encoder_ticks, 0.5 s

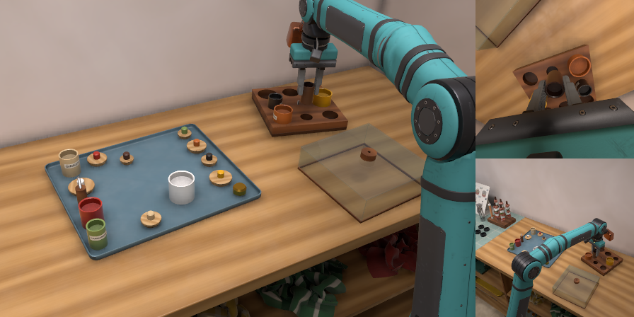R joints -7 13 84 0 83 7, 787 90 121, -1 0 -100, 0 100 0, 32. Base. Camera -353 460 748, 80 -13 -59, -13 -99 4
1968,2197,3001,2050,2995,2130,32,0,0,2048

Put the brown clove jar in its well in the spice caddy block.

1975,2203,3001,2048,2988,2122,0,0,0,2048
